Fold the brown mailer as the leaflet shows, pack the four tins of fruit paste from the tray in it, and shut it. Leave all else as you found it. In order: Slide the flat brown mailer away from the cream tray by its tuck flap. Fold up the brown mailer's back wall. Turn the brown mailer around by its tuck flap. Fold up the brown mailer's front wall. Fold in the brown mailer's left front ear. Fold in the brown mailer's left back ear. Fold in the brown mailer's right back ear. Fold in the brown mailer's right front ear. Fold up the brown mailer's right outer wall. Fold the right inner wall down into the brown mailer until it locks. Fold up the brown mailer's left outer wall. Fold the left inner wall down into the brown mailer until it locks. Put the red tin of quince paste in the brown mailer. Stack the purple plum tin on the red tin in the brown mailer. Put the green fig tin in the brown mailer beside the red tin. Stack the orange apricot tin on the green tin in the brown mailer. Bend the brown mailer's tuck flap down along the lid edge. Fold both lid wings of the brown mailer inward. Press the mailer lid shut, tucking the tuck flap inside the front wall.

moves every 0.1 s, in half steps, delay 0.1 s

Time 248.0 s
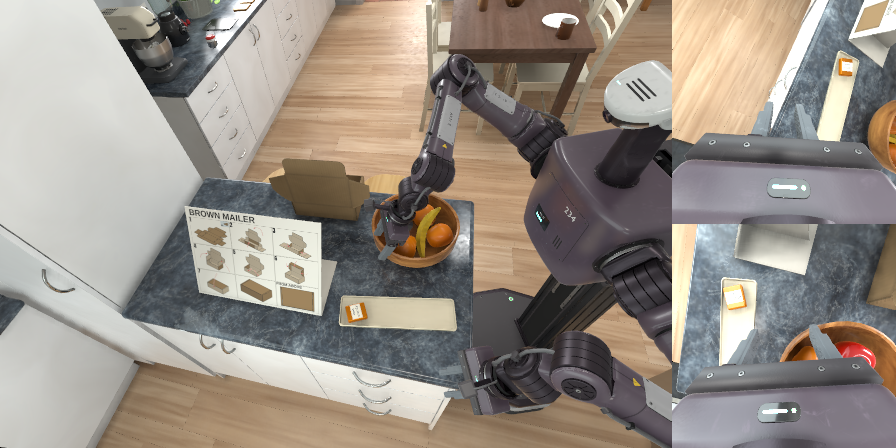C552 R503711381461592497491499600068e558630447 L533704294449585515490476597030e630664249

R452528417499494494500
R453530419499494497500e481530399
R457534424499492497500
R462550439499492497500
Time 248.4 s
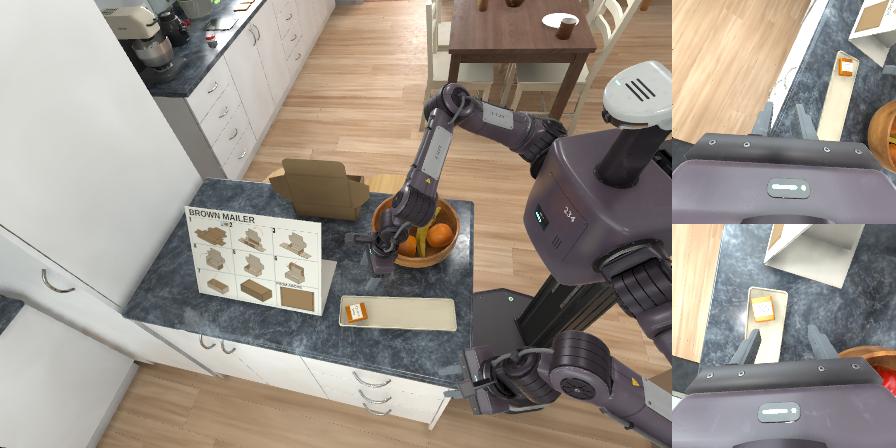C552 R492718362466594495486500599068e553637426 L532704294449585515490476597030e630664249

R467566459499492497500
R478562478
R487544491500496500500
R496520499
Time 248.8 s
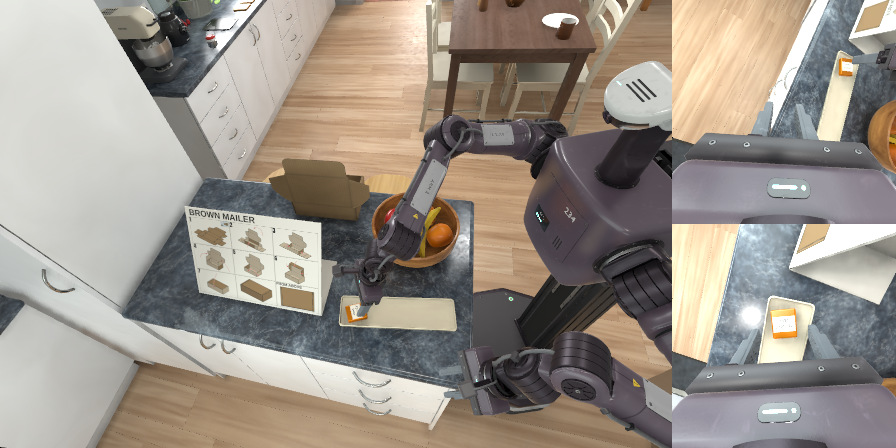C552 R485731353468595494481500598068e551646416 L532704294449585515490476597030e630664249

R501504503
hold
hold
hold
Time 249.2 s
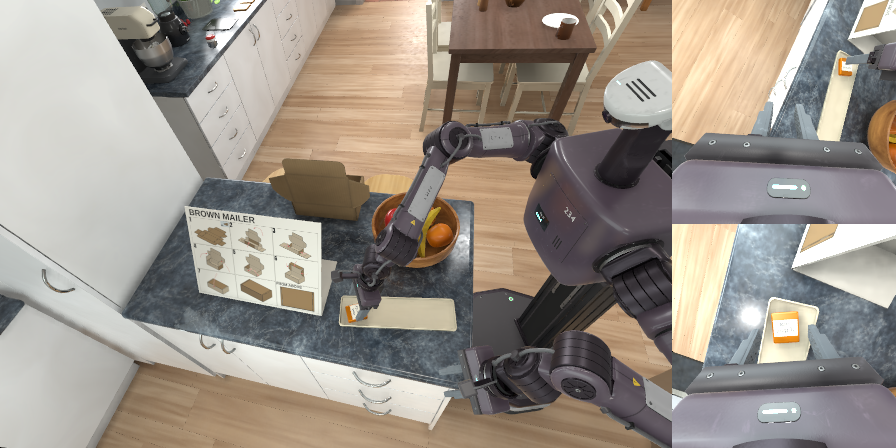C552 R485732353468595494480500598068e551647416 L533704294449585515490476597030e630664249

hold
R501500506
hold
hold
hold
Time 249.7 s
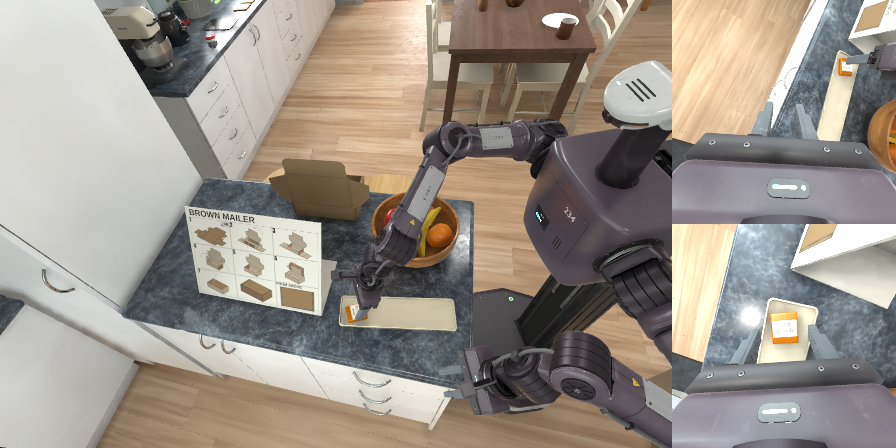C552 R485732353468595494480500598068e551647416 L532704294449585515490476597030e630664249

R502514504
R501532503500502500500
R501544503
R501544503500500500493
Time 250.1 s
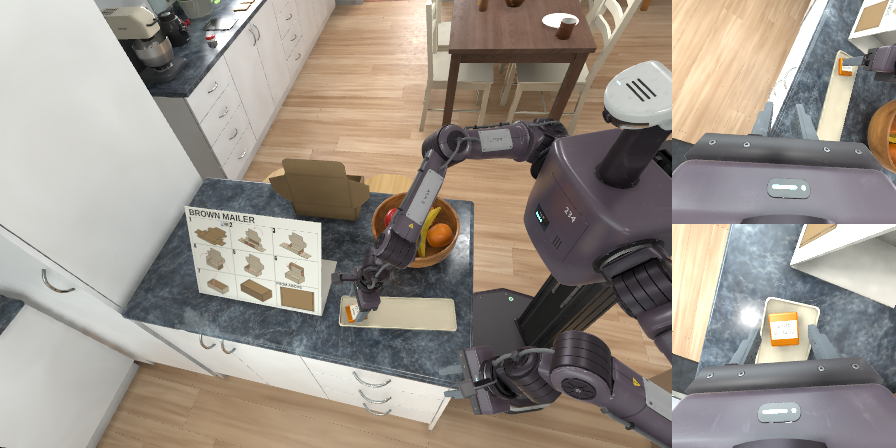C552 R485738353468595494481500598068e550651415 L532704294449585515490476597030e630664249

R502534504
R503516502
R503504502499500502493
R503500502499500502493
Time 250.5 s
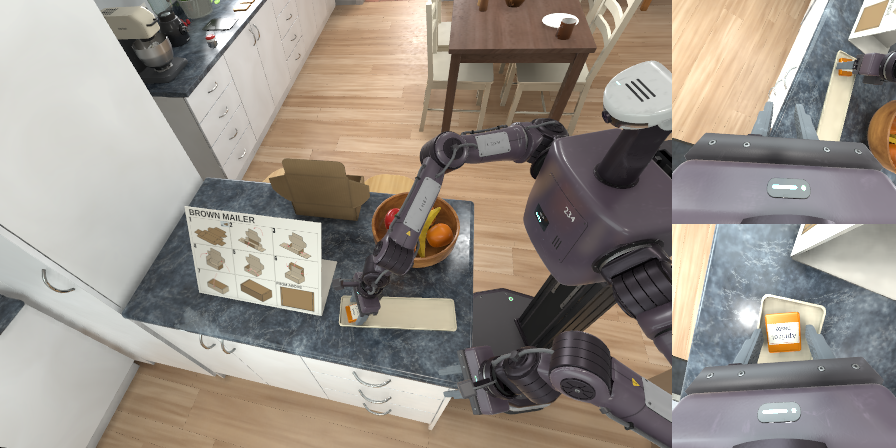C552 R485744353468595494481500598057e550653415 L532704294449585515490476597030e630664249

R502498504500500500493
R502498504500500500493
R502498501500500500493
hold
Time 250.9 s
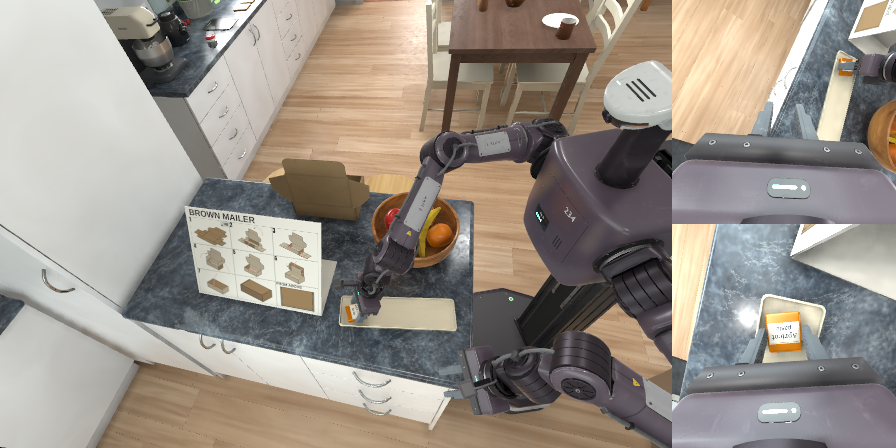C552 R485744353468595494481500598049e550653415 L532704294449585515490476597030e630664249

R502498504500500500493
R502496504500500500504
R502480504
R505460503
R509436508499502502500
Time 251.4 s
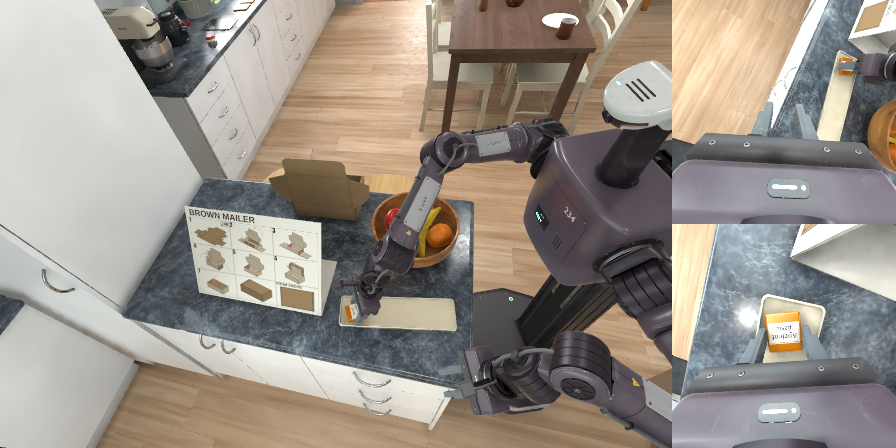C552 R485741353468595494481500598049e550651415 L532704294449585515490476597030e630664249

R514418514499504502500
R522408524499506502500e514444522
R529414536499508502500
R539434557501508503500
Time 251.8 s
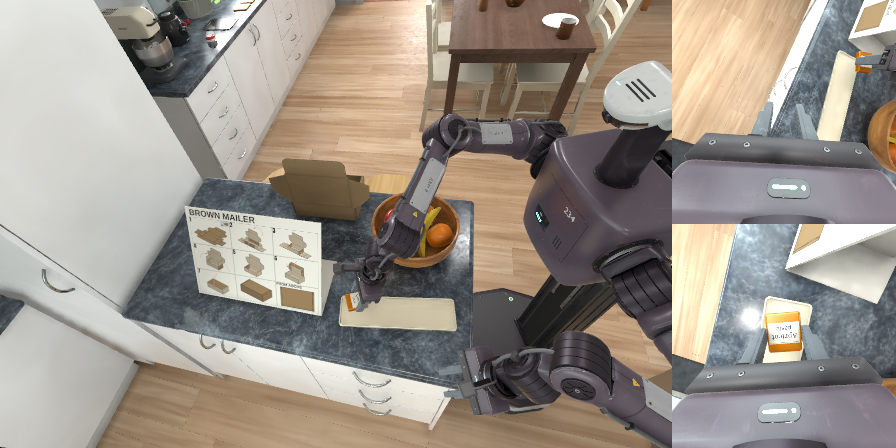C552 R488723357466594494484500599049e553639423 L533704294449585515490476597030e630664249

R546454576501508503500
R549464585499508504500
R551468589499506504500
R551472589499506504500
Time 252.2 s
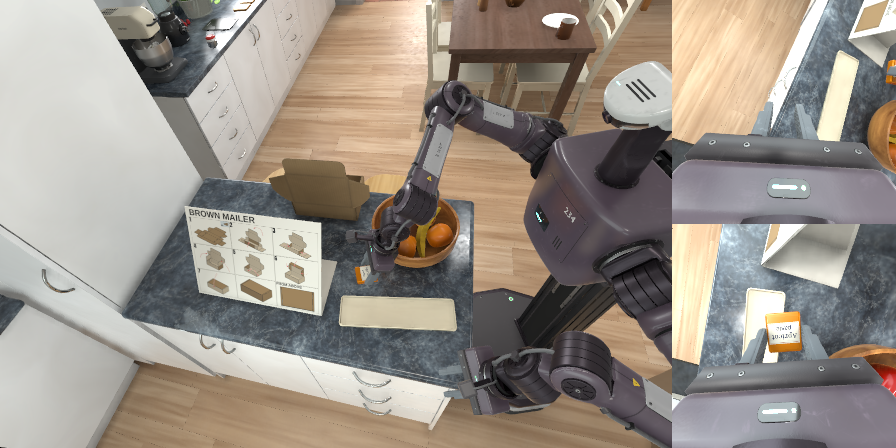C552 R497713373463593496490500600049e556631444 L532704294449585515490476597030e630664249

R551472589499508504500e532478581
R547476591501508503500
R540482596501508503500
R530492599502508501500
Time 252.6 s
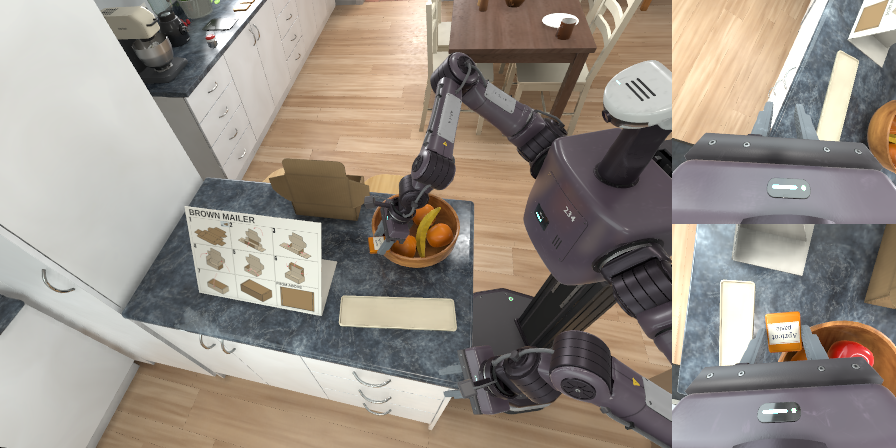C552 R507708393460591498495500600049e564628464 L533704294449585515490476597030e630664249

R525498603500508500500
R524500605500508500500
R524498605500508500500e553522576
R525498603501508498500e555526573
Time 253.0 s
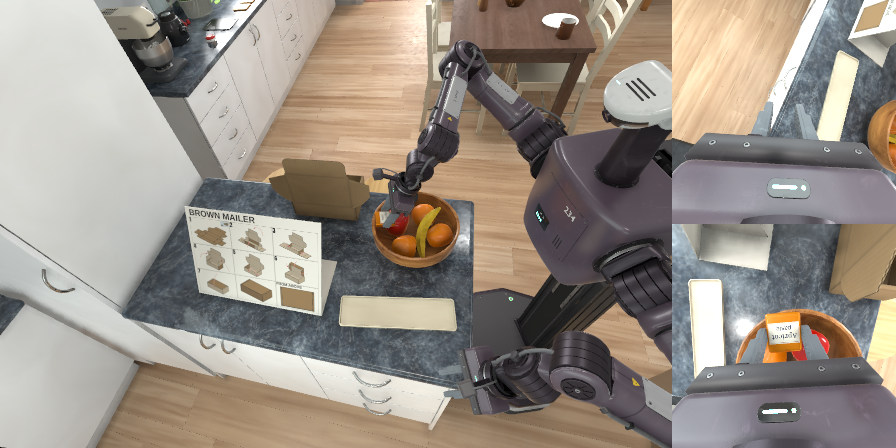C552 R512707415459591500501500600049e575633482 L532704294449585515490476597030e630664249

R525498603501508498500e556536571
R518500603500506500500e558544565
R511502603500506500500e554548555
R499508600500508500500
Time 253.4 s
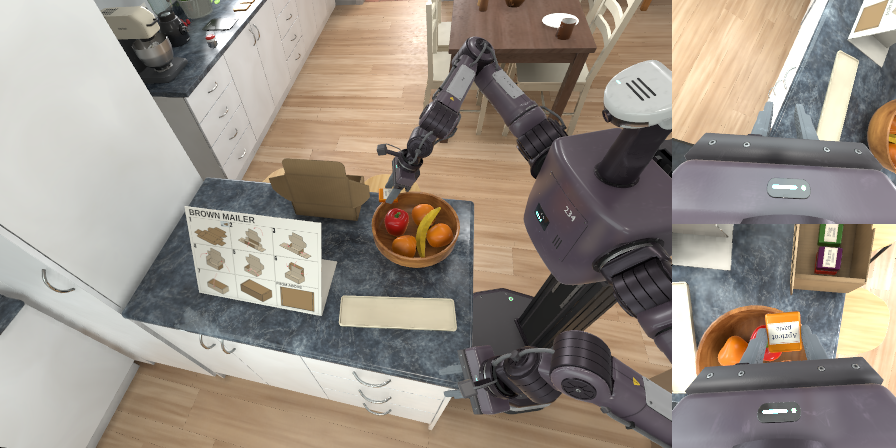C552 R516707438459591502506501600049e588643498 L533704294449585515490476597030e630664249

R481516593501508498500
R457526575502508497500
R436534556502508494500
R420534541500508493500
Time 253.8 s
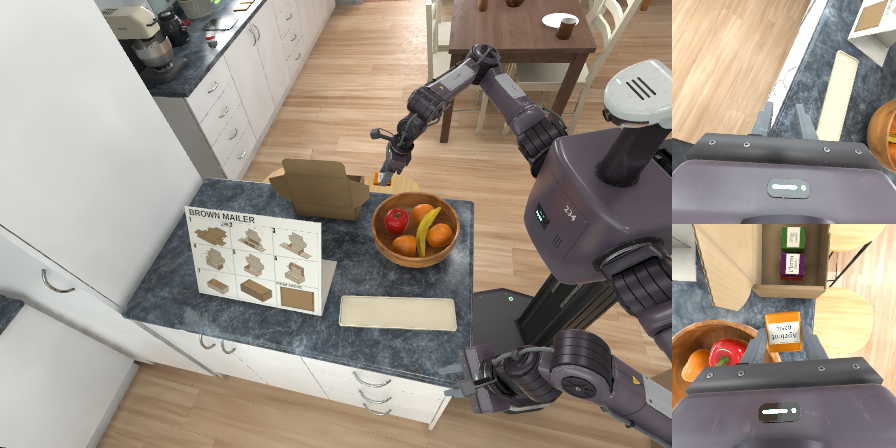C552 R509712456462592505512500599049e589648501 L533704294449585515490476597030e630664249

R412530531499508494500e443474460
R405522524499508497500
R401514519500508500500
R399510515500506500500
